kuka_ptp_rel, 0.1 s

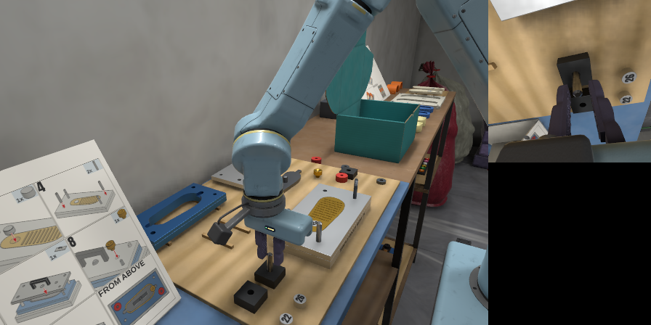R joints -14 29 15 121 -23 37 120, 439 187 65, 0 0 -100, -100 1 0, 21. Torso joints 515. Camera 194 570 432, 54 -74 -40, -82 -57 -5

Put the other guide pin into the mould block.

PTP_REL {A1 -0.10, A2 -0.03, A3 -0.05, A4 0.26, A5 0.04, A6 -0.29, A7 0.19}
GRIP(11.7)
